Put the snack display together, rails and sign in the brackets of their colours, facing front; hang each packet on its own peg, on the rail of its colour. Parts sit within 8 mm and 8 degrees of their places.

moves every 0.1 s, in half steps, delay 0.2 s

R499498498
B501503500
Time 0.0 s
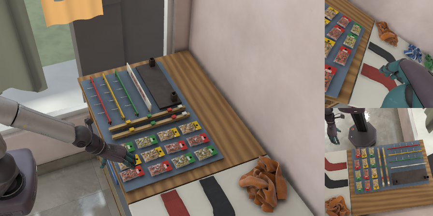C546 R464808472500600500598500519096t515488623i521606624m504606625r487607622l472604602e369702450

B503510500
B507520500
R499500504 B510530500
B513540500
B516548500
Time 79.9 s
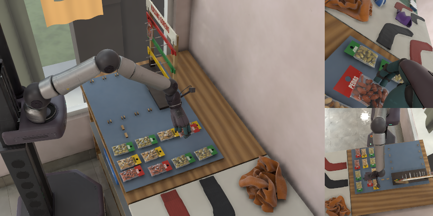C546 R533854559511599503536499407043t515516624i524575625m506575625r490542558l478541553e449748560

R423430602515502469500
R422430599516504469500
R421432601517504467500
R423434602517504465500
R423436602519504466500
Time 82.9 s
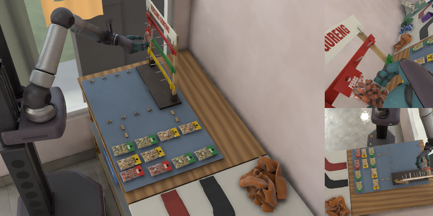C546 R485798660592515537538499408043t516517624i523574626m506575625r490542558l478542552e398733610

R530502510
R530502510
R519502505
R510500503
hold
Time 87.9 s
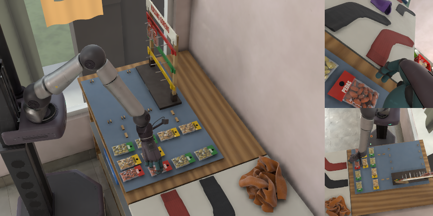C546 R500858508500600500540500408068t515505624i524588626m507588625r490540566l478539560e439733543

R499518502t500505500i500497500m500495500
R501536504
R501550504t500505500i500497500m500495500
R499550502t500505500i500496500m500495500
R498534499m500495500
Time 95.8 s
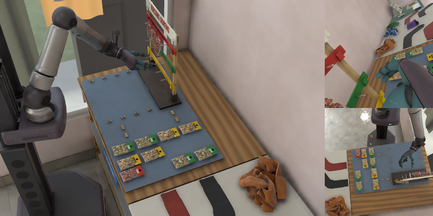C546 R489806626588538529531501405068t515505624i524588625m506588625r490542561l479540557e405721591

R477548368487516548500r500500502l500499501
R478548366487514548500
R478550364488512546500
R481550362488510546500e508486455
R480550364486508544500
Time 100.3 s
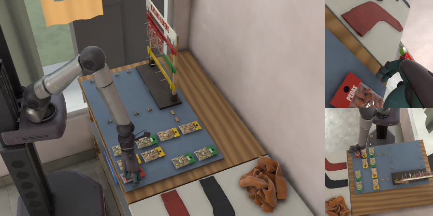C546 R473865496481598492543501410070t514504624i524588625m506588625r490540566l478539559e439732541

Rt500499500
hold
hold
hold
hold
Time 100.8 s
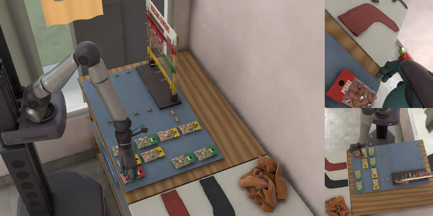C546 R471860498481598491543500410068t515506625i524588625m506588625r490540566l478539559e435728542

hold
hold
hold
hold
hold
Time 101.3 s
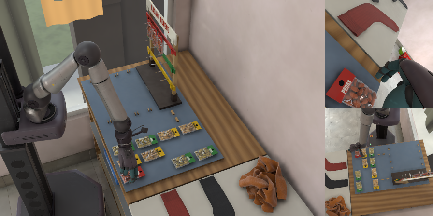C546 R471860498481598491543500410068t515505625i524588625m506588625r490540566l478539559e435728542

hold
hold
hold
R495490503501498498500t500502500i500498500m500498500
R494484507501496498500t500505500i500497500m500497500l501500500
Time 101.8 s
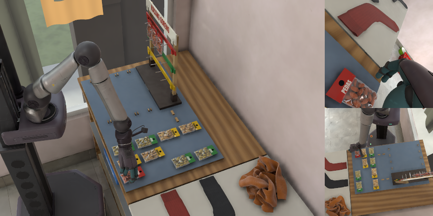C546 R471861498481598491543500410068t515505625i524588625m506588625r490540566l478539559e435728542

R492484508500496500500t500502500i500498500m500498500
R492492508t500508500i500495500m500495500r500500499l500500499
Rt499499500i501500500m499500500r499500500l500500501
R496500501500498500500i500501500m500501500
Rr500500501l500500501
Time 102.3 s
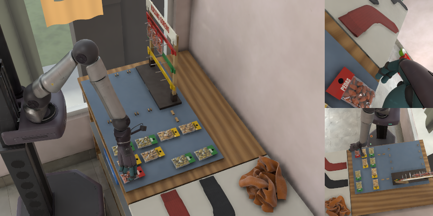C546 R470858499482598491545500410060t516510625i524585625m506585625r490540566l479539559e433726543

hold
hold
R499518502t500504500i500495500m500495500
R499536502
R499550502t500504500i500495500m500495500
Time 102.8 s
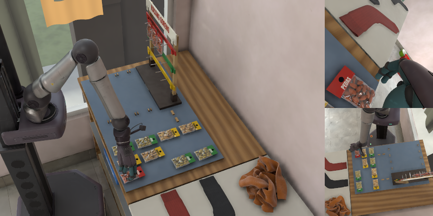C546 R469859499482598491545500411063t515508625i524585625m506586625r490540566l478539560e433726543

R500548500t500503500i500495500m500495500
R500534500t500504500i500495500m500495500
Ri500495500m500495500
Rt500504500i500495500m500495500
Rt500500499i500499500m500499500
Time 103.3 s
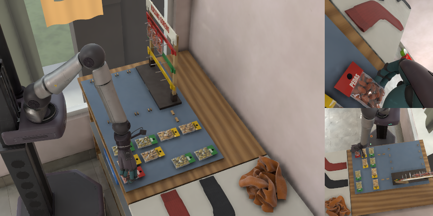C546 R470867499481598491545500411049t515513625i524577625m506577625r490540566l478539560e439732544

Rt501505499i500498499m500498499r500500499l501500499
Rt501508499i500497499m500497499r500500497l501500497
hold
Ri499495500r500500497l501500497
R498496499m500496500r500500497l501500497
R498492499r500500497
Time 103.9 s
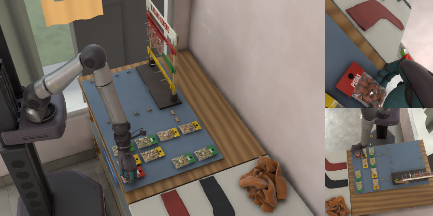C546 R470867499482598491545500411045t515516624i524576625m506575625r490540564l479539557e440733544

R498478499m500497499r500500497l500500498
R499464504501500498500
R503444528502500492500
R507430558502502486500t500508499m500497499r500501498l500501499
R513424590504504478500e436440545
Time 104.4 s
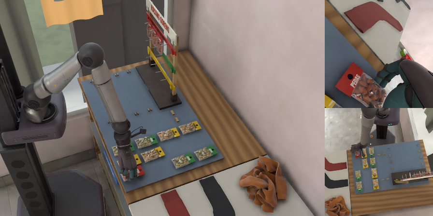C546 R470864500482598491545500411044t515516624i523575625m506574625r490540560l479539554e438731544

R516426612505506472500
R519432625508508469500r499501499l500501499
R519436629509508467500
R521438630511510466500
R521440630511510466500
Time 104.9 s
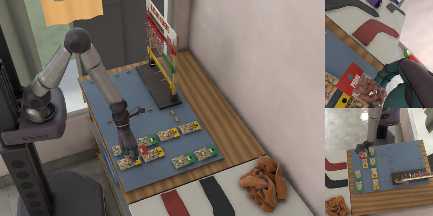C546 R474849520499600495542495409043t515516624i523575625m506574625r490541558l478540553e426719552

R522440628514510464500
R522442628514508464500
R522442628516508463500
R522440628516506463500
R520438627517506461500
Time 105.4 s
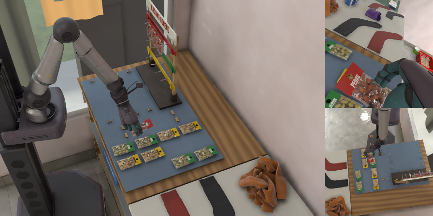C546 R479837547524597502534494406043t515516624i523575625m506574625r490541558l478541552e414713559

R520438627517504461500
R520438627519502460500
R518438627519500460500
R519436625519498460500
R517436624519496460500
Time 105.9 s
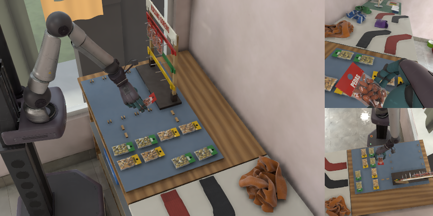C546 R485824574549586512529496404043t515516624i523575625m506574625r490541558l478541552e407710565

R519436625520494458500
R517436624518492457500
R519436623518492455500e493516550
R519436623518490457500
R523442618517490459500
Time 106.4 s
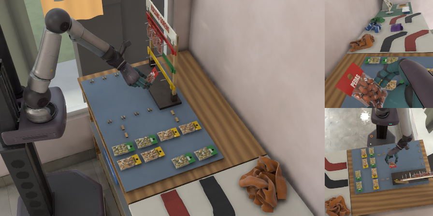C546 R490810601571566524532500405043t515516624i523575625m506574625r490541558l478541552e404711572

R525446608514490462500
R525460585512492470500
R523472560508494479500
R515484531
R507492512502498494500
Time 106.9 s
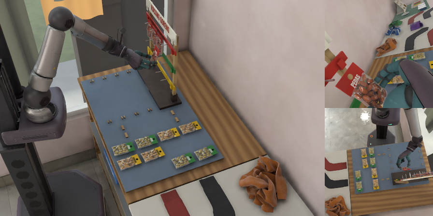C546 R495799624584542534538500407043t515516624i523575625m506574625r490541558l478541552e405716582

hold
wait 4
R497498495
hold
Rt500507500i501496500r500501500
hold
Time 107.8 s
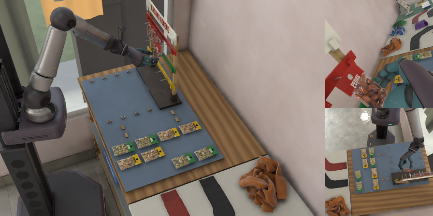C546 R497798627585539536539500408043t515516624i523575625m506574625r490541558l478541552e406717585

hold
hold
R506498502505500495500
R514500504508500492500
R521500508509500490500
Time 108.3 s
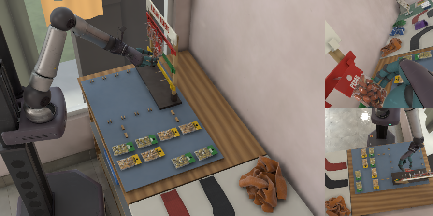C546 R497798627585539536539500408043t514516625i525574626m506574625r490542558l478541552e406717584

R523500508
R527500509
R530502510
R532504511
R530504510
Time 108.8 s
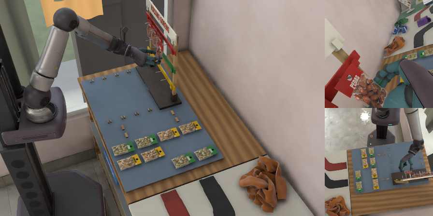C546 R502798629587533537539502408043t514516625i525574626m506574625r490542558l478541552e408719587

R521502506
hold
hold
Rt502507499i499496499m499497500
hold
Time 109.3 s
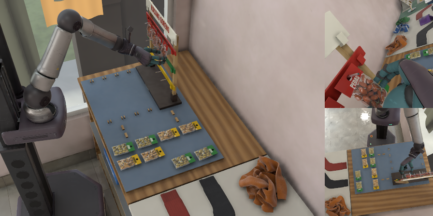C546 R507799631587534537539502408043t514516625i525574626m506574625r490542558l478541552e411722588

hold
Rt500504500i500498500m500499500
R495500497t499500500i501500500m501500500
R480500490t499498500i500502500m501503500
R468500479t500496500i500504500m500505500
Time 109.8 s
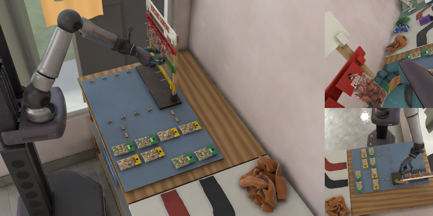C546 R507799631587533537539502408043t515516625i524575626m506574625r490542558l478541552e411722588

R474506456494500509500t500490500i500512500m500511500r500500502l500500502
R493516432487498517500t500490500i500513500m500512500r500500503
R522530411480496530500t500494500i500508500r500499504l501497503
R544540398478496538500r500500504l501498503
R556548391477498541500i499500500r500500502l501499503
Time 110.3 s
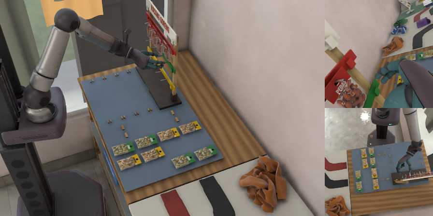C546 R503801624584540536539500408066t514506625i524587626m507586626r490542560l478541554e409719585

R563550388480500544500r500500502
R565554389482504545500r500500502l500500502
R565556389484506543500
R564560391487508542500r500499501l500500502
R564560391487508542500r500499501
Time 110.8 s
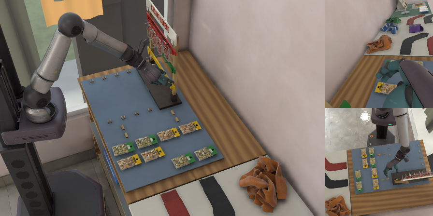C546 R515812602568568528540498408068t515505625i523588626m507588625r490541564l479539558e415718576

R564562391489510541500
R567562389489510541500r500499501
R565564389490510539500
R565566389490508537500
R564566391488506536500
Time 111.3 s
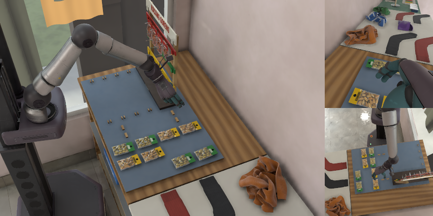C546 R528826579547587517533501406068t515505625i523588626m507588625r490540566l479539560e429725567

R564566391489502534500e574584454
R564566391487498532500
R565566389487494532500
R566566391488490530500
R564566391488488530500
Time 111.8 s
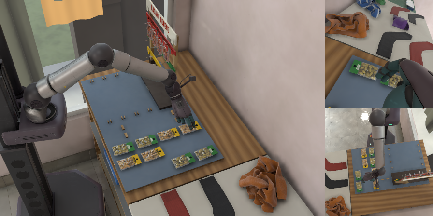C546 R541840557524597509531501405068t515505625i523588626m507588625r490540566l479539560e445741557

R560564400489484526500
R553560411490482522500
R538552434492484516500
R524542455493488511500
R512526478
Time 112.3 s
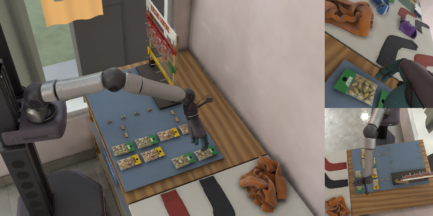C546 R553854536503600502540501408068t515505625i523588626m507588625r490540566l479539560e457764547

R504512491
hold
hold
hold
hold
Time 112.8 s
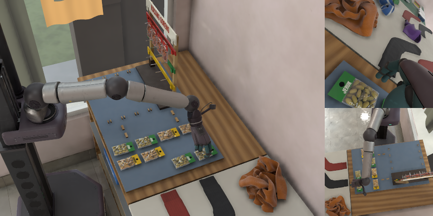C546 R556858532500600500543500410068t515505625i523588626m507588625r490540566l479539560e459774545

hold
R498498501
hold
hold
hold
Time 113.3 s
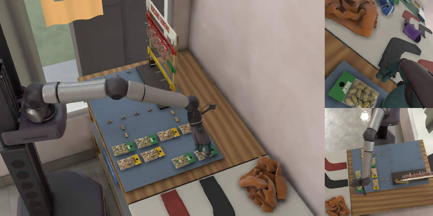C546 R556859532500600500543500410068t515505625i523588626m507588625r490540566l479539560e459774545

hold
hold
hold
hold
R496516501t500503500i500497500m500495500
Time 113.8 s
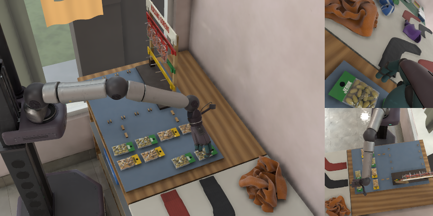C546 R556858532500600500543500410068t515505625i523588626m507588625r490540566l479539560e459774545

R496534501
R496550501t500503500i500497500m500495500
R498550501t500503500i500497500m500495500
R498534499t500503500i500497500m500495500
Rt500503500i500496500m500495500
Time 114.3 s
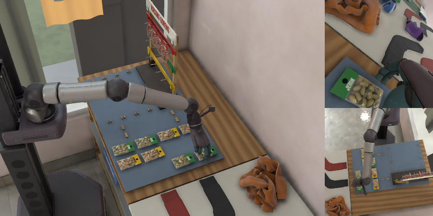C546 R556864532500600500543500410061t515508625i523585626m506583626r490540566l479539560e459777546

R498504499t500504500i500496500m500495500
Ri500496500m500495500
Rt500499500i500495500m500500499
Ri500495500
Ri500498500
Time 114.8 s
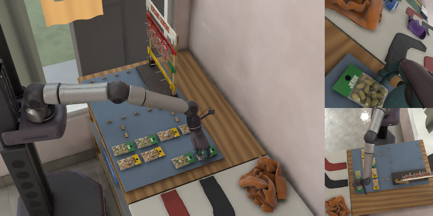C546 R556867532500600500543500410052t515511625i523579626m506577626r490540566l479539560e460781546

Rt501505500m500497500r500500499l500500499
Rt501509499i500497499m500495500r500500497l501500497
hold
R498496499t500508499i500496499m500495499r500500497l501501497
R498490499r500500497l501500497
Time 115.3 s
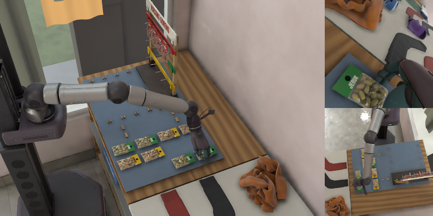C546 R556868532500600500543500410050t515512624i524577625m507576625r490540564l479539558e460781546

R498478501i500496500r500500497l500500498
R492464506r500500497l500500498
R477456531501504496500e491440518
R459454561500508492500
R440454592501512488500r500501499l500501499
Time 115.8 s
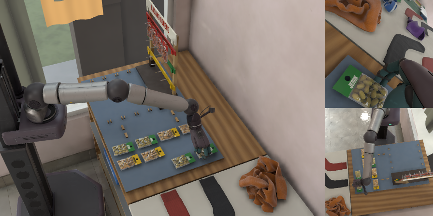C546 R555864533500600500543500410048t515512624i524576626m507576625r490540560l479539554e460779546

R428456609500514484500
R420460615503514480500
R415462618504514478500t501507500r500501499l500501499
R413462616507514475500e452416572
R411462615509512473500e448422573
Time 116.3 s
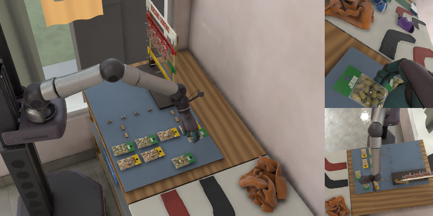C546 R543855552511599500535497406048t515513624i524576626m507575625r490541558l478540553e454759555

R410462613510512472500r499501499e442426571
R408464612512510470500e440434569
R408464612513508468500e436442568
R408466612513506468500e434448569
R408466612515506467500
